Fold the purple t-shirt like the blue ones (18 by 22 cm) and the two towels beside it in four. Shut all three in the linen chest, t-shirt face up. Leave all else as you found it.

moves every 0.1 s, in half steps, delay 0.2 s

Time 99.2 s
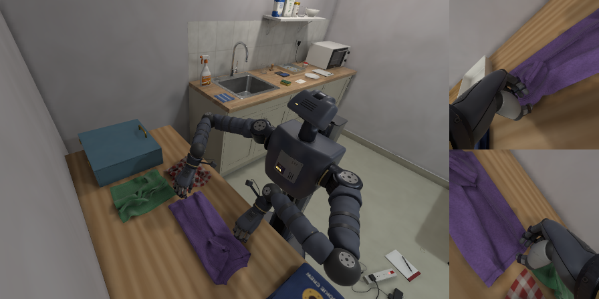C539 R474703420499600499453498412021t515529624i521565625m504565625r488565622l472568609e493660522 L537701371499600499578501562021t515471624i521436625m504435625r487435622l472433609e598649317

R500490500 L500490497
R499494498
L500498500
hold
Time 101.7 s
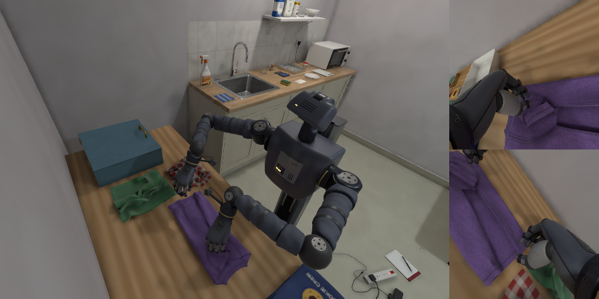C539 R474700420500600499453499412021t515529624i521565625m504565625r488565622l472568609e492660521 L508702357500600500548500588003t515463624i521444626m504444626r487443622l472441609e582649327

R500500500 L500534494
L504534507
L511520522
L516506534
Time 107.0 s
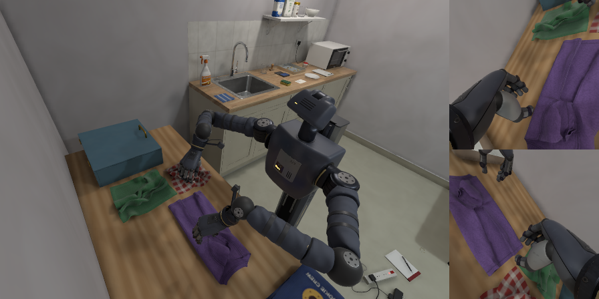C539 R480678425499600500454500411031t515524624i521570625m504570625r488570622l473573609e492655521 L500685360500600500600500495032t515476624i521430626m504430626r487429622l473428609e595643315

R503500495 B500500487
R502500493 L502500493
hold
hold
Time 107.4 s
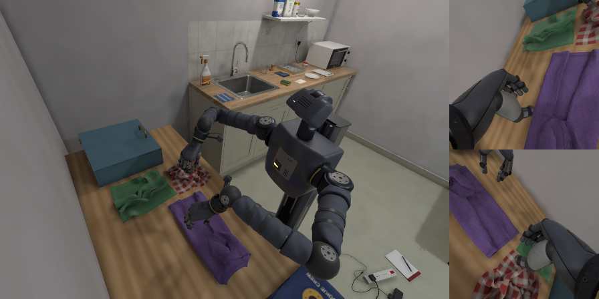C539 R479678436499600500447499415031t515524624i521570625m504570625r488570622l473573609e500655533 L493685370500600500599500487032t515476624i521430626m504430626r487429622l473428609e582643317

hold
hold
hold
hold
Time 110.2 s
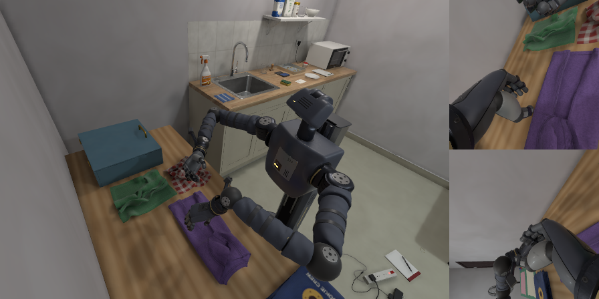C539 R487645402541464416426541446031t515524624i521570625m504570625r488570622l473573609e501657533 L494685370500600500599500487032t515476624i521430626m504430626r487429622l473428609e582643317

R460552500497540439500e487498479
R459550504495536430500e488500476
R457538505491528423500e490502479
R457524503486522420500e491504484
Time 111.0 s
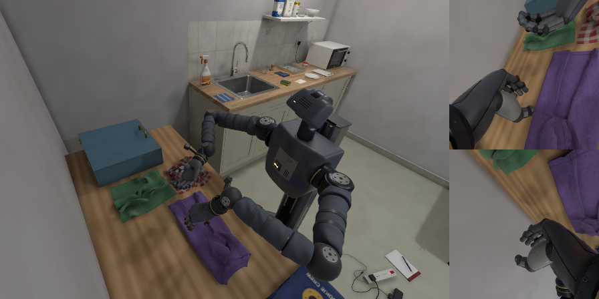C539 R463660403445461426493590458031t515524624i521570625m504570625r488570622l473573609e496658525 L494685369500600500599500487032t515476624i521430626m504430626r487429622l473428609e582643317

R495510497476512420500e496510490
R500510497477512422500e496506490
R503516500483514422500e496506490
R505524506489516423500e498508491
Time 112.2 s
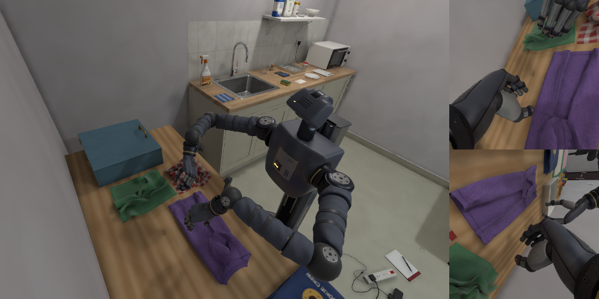C539 R467683416442574468566520427031t515524624i521570625m504570625r488570622l473573609e495658521 L494685369500600500599500487032t515476624i521430626m504430626r487429622l473428609e582643317

R537504540522508455500
R536498535520506459500
R533492529517506464500e498488501
R528490526514504470500
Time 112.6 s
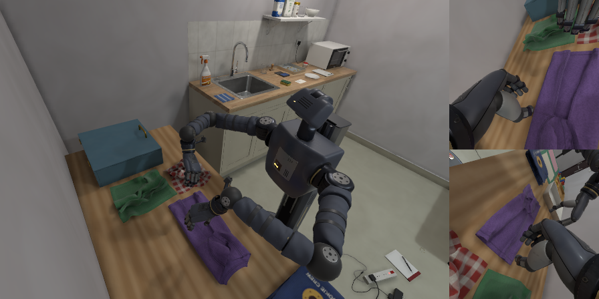C539 R477686426472595486565508425031t515524624i521570625m504570625r488570622l473573609e494657521 L494685370500600500599500487032t515476624i521430626m504430626r487429622l473428609e582643317

R522490523513502475500
R519490518511502480500
R516492512508500485500
R511494509505500490500
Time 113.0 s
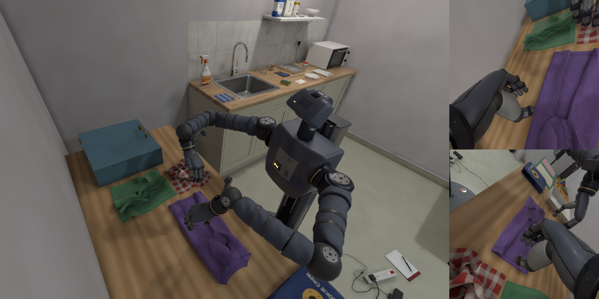C539 R484683432495600498564501423031t515524624i521570625m504570625r488570622l473573609e494655521 L494685369500600500599500487032t515476624i521430626m504430626r487429622l473428609e582643317

R505496506503500495500
hold
hold
hold
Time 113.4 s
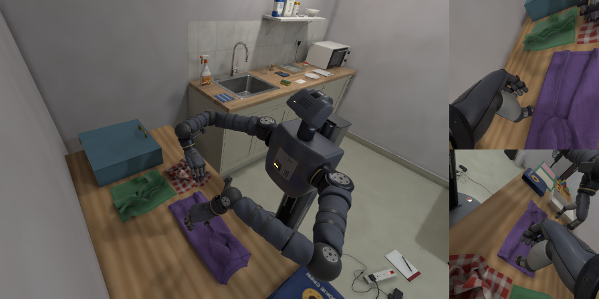C539 R486682434500600500564500423031t515524624i521570625m504570625r488570622l473573609e494655521 L494685370500600500599500487032t515476624i521430626m504430626r487429622l473428609e582643317

R502500499499500498500t500497500i500502500m500503500r500503500l500503500 L489500509500504500500t500503500i500498500m500498500r500497500l500497500
L480500520499508498500
R502502499499500498500i500502500m500502500l500502500 L469502532499514498500i500498500r500498500
R503504497 L459502541499518498500t500501500
R505506496496500498500 L456504544499520498500
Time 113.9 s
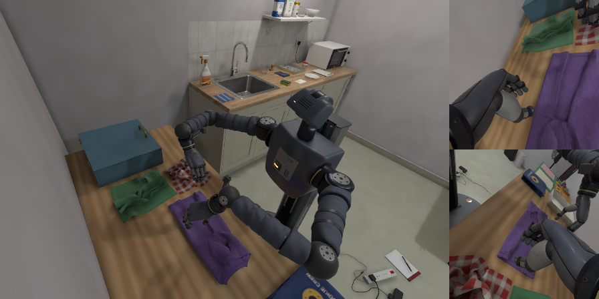C539 R486682434501600500564499423034t515522624i521572625m504572625r488572622l473575609e494655521 L492685371500600500599500484035t515478624i521429626m504428626r487427622l473426609e579643319

R505508496 L456504544499522498500
R506508498497500497500 L457506545497522497500
R505510496497500497500 L459510544497522497500
R503514497496500498500 L459512544499524498500e456506544
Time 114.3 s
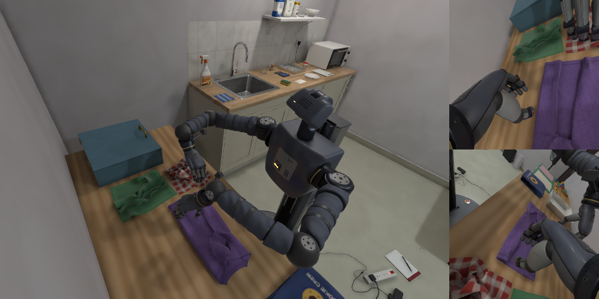C539 R487684433502600498564497423036t515521624i521572625m504573625r488573622l473575609e494656521 L482686381502600499595498469036t515479624i521428626m504428626r487427622l473425609e569644326

R503518497496500498500 L459514544500524497500e457504548
R503520497497500497500 L461516544497526497500
R503524497496500495500 L463518546497528497500
R502526499495500497500 L463520543497528497500
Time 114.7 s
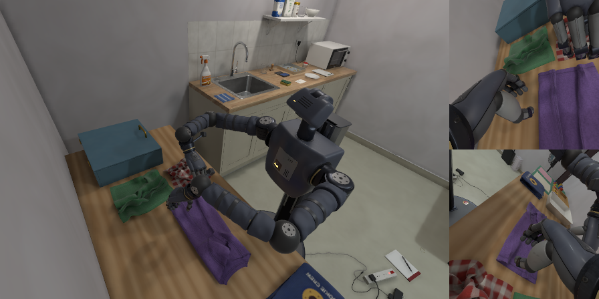C539 R488687432504600495564494424036t515521624i521572625m504573625r488573622l473575609e495658522 L472689392505600497587494450036t515479624i521428626m504428626r487427622l473425609e556646340

R502528499496500498500 L466526540497530497500
R502532499497500497500 L469528537497530497500
R502536499496500495500 L473530534499528498500e470504566
R499542498 L479538531499520498500e482502555
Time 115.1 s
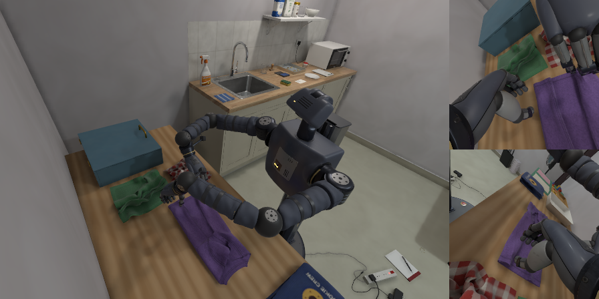C539 R488693431506599492564490424036t515521624i521572625m504573625r488573622l473575609e496662523 L464694401507600493573491432036t515479624i521428626m504428626r487427622l473425609e547650356

R499548498 L483544526
R497548497 L489546520500502500500
R497542497 L495544512
R497532497 L498534510
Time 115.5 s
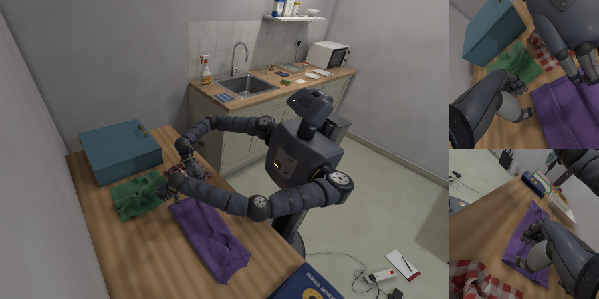C539 R488703431508599490564487424036t515521624i521572625m504573625r488573622l473575609e497666523 L459703408507599492564489424036t515479624i521428626m504428626r487427622l473425609e543653367

R499522498 L498522507
R500512500 L500510503
hold
L502500499
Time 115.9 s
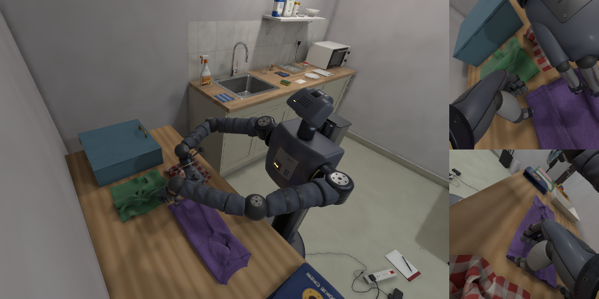C539 R488710431508599491564488424036t515521624i521572625m504573625r488573622l473575609e498668523 L459710410507599492564489424036t515479624i521428626m504428626r487427622l473425609e543656369

hold
hold
hold
R500508500 L499508498
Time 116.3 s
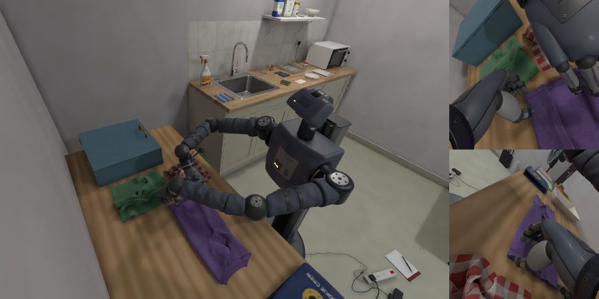C539 R487710431508599491564488424036t515521624i521572625m504573625r488573622l473575609e498668523 L459710410507599492564489424036t515479624i521428626m504428626r487427622l473425609e543656368

R502518499 L499518498
R502522499 L500522500
R502522499 L500522500
R503522500e498500501 L499522498
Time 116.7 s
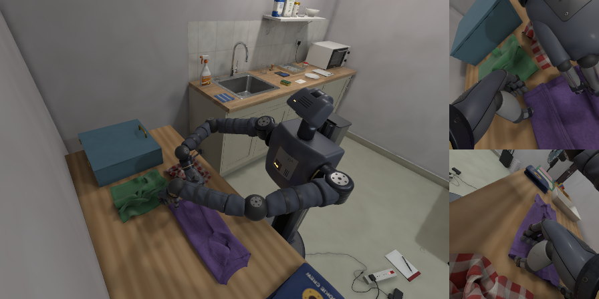C539 R488713430508599491564488424036t515521624i521572625m504573625r488573622l473575609e498669522 L458713409507599492564489424036t515479624i521428626m504428626r487427622l473425609e543657369

R501520502e500500503 L500518497
R500510500 L502512499
Lm500499500
hold
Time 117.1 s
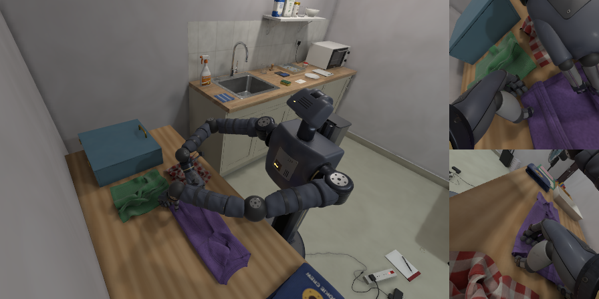C539 R488716430508599490564488424036t515522624i521572625m504573625r488573622l473575609e498669522 L458716409506599492564490424036t515479624i521428625m504429625r487427622l473425609e543659370

Lm501498500
Rt500503501i500496500m500495500r500496500l500496500 Lt500496500i500504500m500503501r500504500l500503500
Rt500504501i500495500r500495500 Lt500495500i500505500m500504501r500505500l500504500
Rt500505500i500495500m500495500r500495500l500495500 Lr500505500
R500510500t500506500i500495500m500494500r500495500l500495500 Lt500496500i500505500m500505500r500505500l500504500
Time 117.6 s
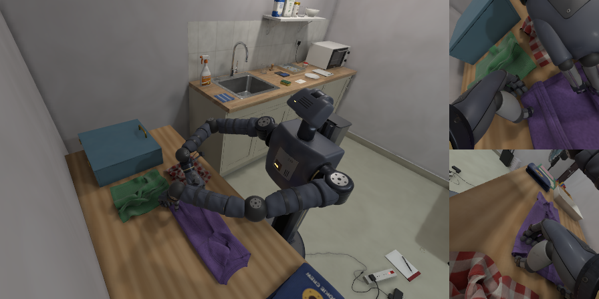C539 R488716430507599491564488424033t515522624i521571625m504571626r488571622l473573609e498669522 L458716409506600492564490424033t515478624i521429625m504430625r487429622l472426609e543660370

Rt500506500i500495500m500495500r500495500l500495500 Lt500496500i500505500m500504500r500505500l500505500
Ri500495500m500494500r500495500l500495500 Lt500496500i500505500m500504500r500505500l500505500
Rt500506500i500494500m500494500r500495500l500495500 Lt500495500i500505500m500504500r500505500l500506500
Rt500507500i500494500m500494500r500495500l500495500 Lt500495500i500505500m500504501r500505500l500506500
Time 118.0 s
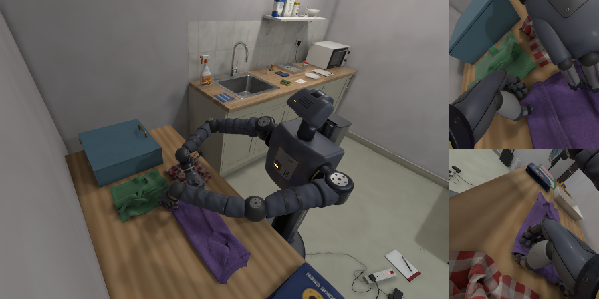C539 R488716431507599491564488424022t515527625i521564626m504563626r488565622l472566609e498669522 L458716409506599492564490424022t515473624i521436626m504437625r487436622l472433610e543660370

Rt500507500i500494500m500494500r500495500l500495500 Lt500495500i500506500m500504501r500505500l500506500
Rt500508499i500494499m500494499r500495500l500495500 Lt500495500i500506500m500505500r500505500l500506500
Rt500508499i500494499m500494499r500495500l500495500 Lt500494500i500506500m500505500r500505500l500506500
Rt501508499i500494499m500494499r500494500l500494500 Lt500494500i500507500m500505500r500505500l500506500
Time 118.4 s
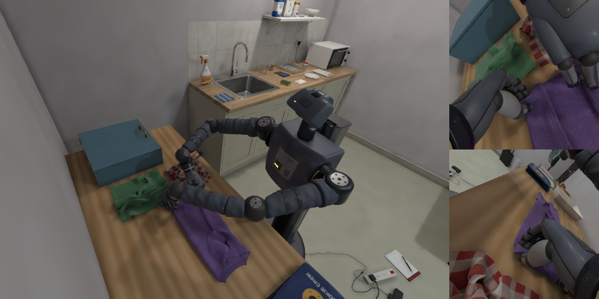C539 R488716430507599490564488424010t514532625i521557626m504557626r488559622l472560609e498669522 L459716409507599492564490424012t515469625i521442626m504442625r487442622l472440610e543660370

Ri500495500m500495500r500494500l500494500 Lt500492499i500507499m500505500r500505500l500506500
Rt501502499i500494500m500494500r500494500l500494500 Lt500497499i500508498m500506500r500505500l501506500
Ri500493499m500499500r500494499l501494500 Li500508498m500506500r500506500l501506500
Rt500505499m500498499r500494499 Lm500507499r500505500
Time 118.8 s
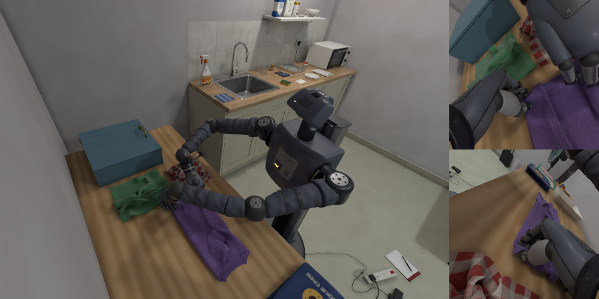C539 R488716430508599490564487424004t515534625i521555626m504554626r487554622l472554609e498669522 L459716409507599492564489424006t515467626i521446626m504446626r487447622l472446610e543659370

Rt502522493i499490496m501495497 Lt501486496i499506498m500503498
Rt504537483i498482491m501490495 Lt503468488i498514493m501506495
Rt507547473i497475487m501487493 Lt506454477i497522489m501510493
Lt507453474i498525487m501512493
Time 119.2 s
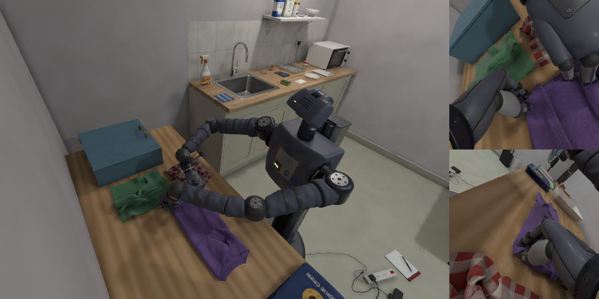C539 R488716430508599490564487424002t515535625i521553626m504552625r487549622l473549609e498669522 L459716409507599492564489424003t515467625i521449626m504449626r487453622l473451610e543660370

Rt507545474
Ri498473486 Lt507454473i497527486m504513493
hold
hold
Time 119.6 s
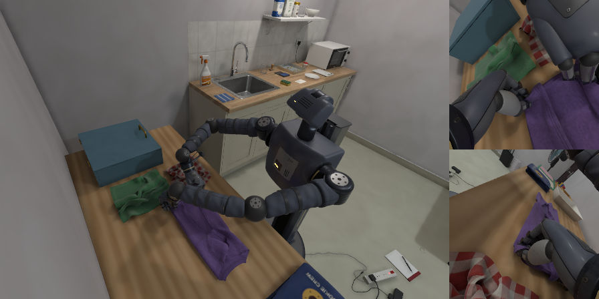C539 R488716430508599490564487424000t515537625i521554626m501552625r487549622l473549609e498669522 L459716409507599492564489424002t515464625i521447626m502449626r487453622l473451610e543659370

R500500500 L500496497501500502500t507454474
R502490496 L503486495
R505476493503500500500 L506474492501500502500e503482473
R508464491503500503500 L508464491504500502500
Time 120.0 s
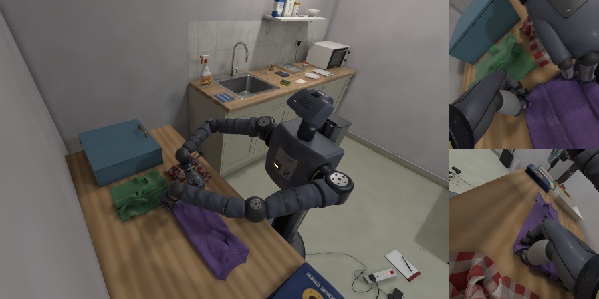C539 R488716430508599490564488424000t515537625i521554627m501552625r487549622l473549609e498669522 L459716409506600492564490424001t515464625i522447626m501449625r487453622l473451610e544659369

R509458489 L509458489
R509460489503500500500 L509460489503500503500
R508464491503500500500 L506464489503500503500
R506470492 L506470492
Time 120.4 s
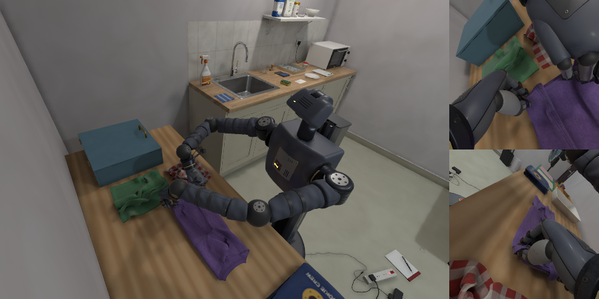C539 R490707428507599492564490424000t515538625i521554627m501552625r487548622l473549609e496666521 L460707407504600494564493424001t515464625i522447626m501449626r487453622l473451610e546655361

R505476493 L506476495503500500500
R505484496501500502500 L503484497
L500492497
R500498500
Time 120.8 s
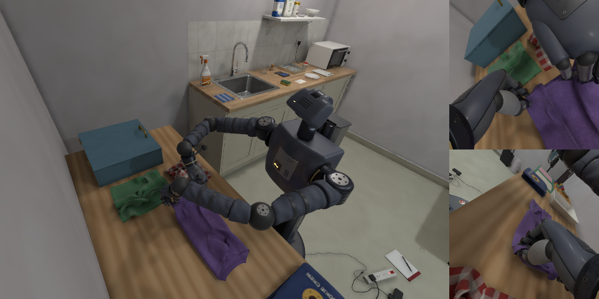C539 R491702427506600493564491424000t515538625i521554627m501552625r487548622l473549609e495665520 L462702405504600496564495424001t515464625i522447626m501449626r487453622l473451610e546653358

hold
hold
R506492495 L506492495501500502500
R509482489 L511482488503500503500
R514472480501500502500 L514472480504500505500
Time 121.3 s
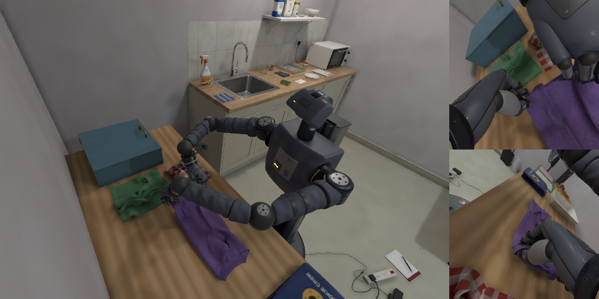C539 R491701427506600493564491424000t515538625i521554627m501552625r487548622l473549609e495664520 L461701405504600496564495424001t515464625i522447626m501449626r487453622l473451610e547653358

R519466476503500503500 L519466476507500505500
R520466472 L522466473507500505500e528488452
R522466470504500502500 L522466470507500505500e524484455
R522468470e486480472 L523468469507500505500e527492455
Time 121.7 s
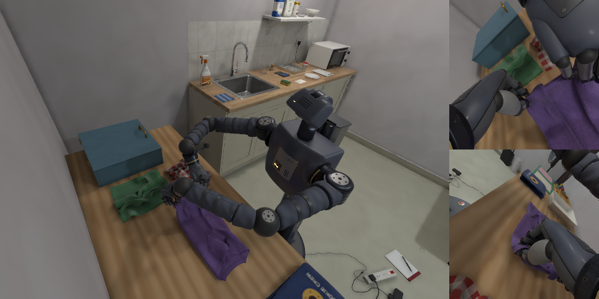C539 R494696423505600494564493424000t515538625i521554627m501552625r487548622l473549609e493663516 L464695402500600499564499423001t515464625i522447626m501449626r487453622l473451610e550652350

R523470469503502503500 L525470468508500506500
R525472468 L527472466508500506500
R527474466503500503500 L527476466508500506500
R527476466 L527476466508500506500
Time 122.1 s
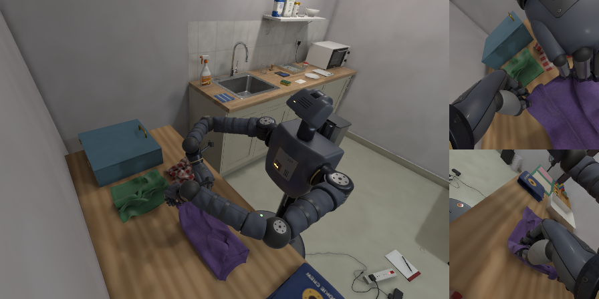C539 R499688415502600497564496423000t515538625i521554627m501552625r487548622l473549609e490658508 L470688394495600505564507424001t515463625i522447627m501449626r487453622l473451610e558650337

R527478466505500503500 L528478465508500506500
R528478465505500503500 L527480464508500506500
R527480464504500505500 L528482462508500506500
R527484464504500505500 L528484462508500506500
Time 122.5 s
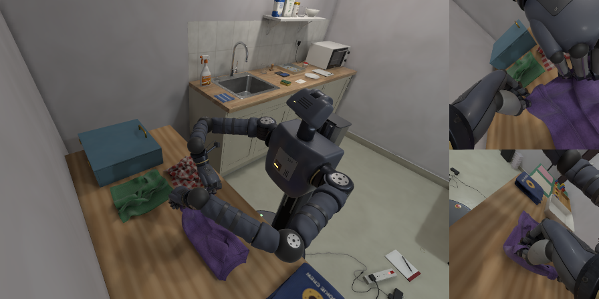C539 R504683409501600499564499423000t515538625i521554627m501552625r487548622l473549609e488656501 L475683388490599511564514424001t515463625i522446627m501449626r487453622l473451610e564651331

R528486462503500503500 L528486462509502508500e541504467
R530490461503500503500 L530492461511502506500e546510468
R530496461505500503500 L531496460511500506500
R530500461507500505500 L531500460509500508500
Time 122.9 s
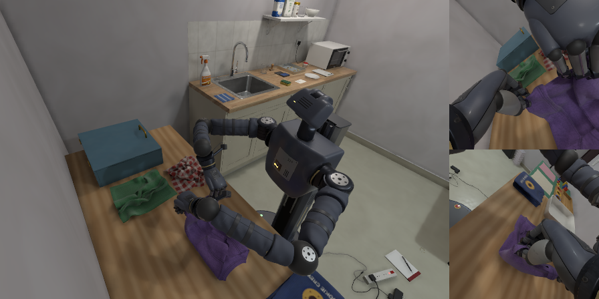C539 R511679400498600503564504423000t515538624i521554627m501552625r487548622l473549609e487652489 L482679378484597518562524425001t515463625i522446627m501448626r487453622l473451610e576654321

R530502461504500505500 L531504460509500508500
R531504463504500505500e505484451 L530506461509500508500
R530504464504500505500m504487493e506484449 L528506462509500508500
R527506466504500505500e508490454 L527508464508500506500
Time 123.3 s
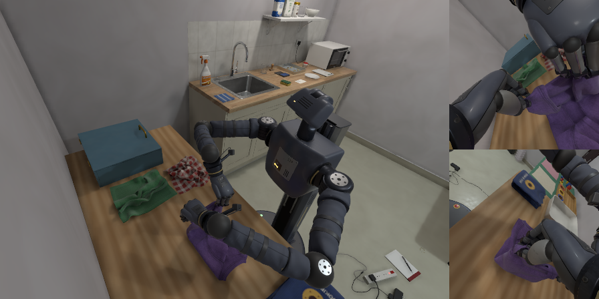C539 R517679392495600506564508424000t515538624i521554626m501552625r487547622l473549609e487650480 L488679371479595524561532427001t515463625i522446627m501448626r487453622l473451610e584658317

R522508470e507492462 L523510469508500506500
R516506478501500502500e506492474 L516506478507500505500
R512506487501500502500e506498479 L511506488504500502500
R505502493 L505502493
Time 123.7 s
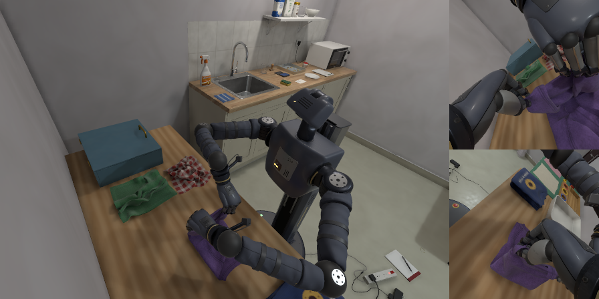C539 R523680384492599510564513424000t515538624i521554626m501552625r487547622l473549609e489647470 L494680363474591531559540430001t515463625i522446627m501448626r487453622l473451610e594663314

hold
hold
hold
hold
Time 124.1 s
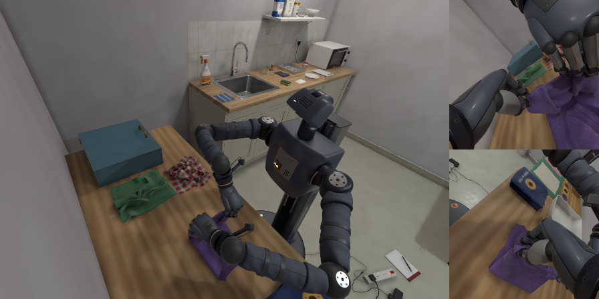C539 R524681382491599510564514424000t515538624i521554626m501552625r487547622l473549609e489647468 L495681361473591532558542431001t515463625i522446627m501448626r487453622l473451610e596664313

hold
R506502495 L506502495
R509508487501500502500 L511508488501500502500
R516514478 L517514480
R520518475501500502500 L520518475501500502500
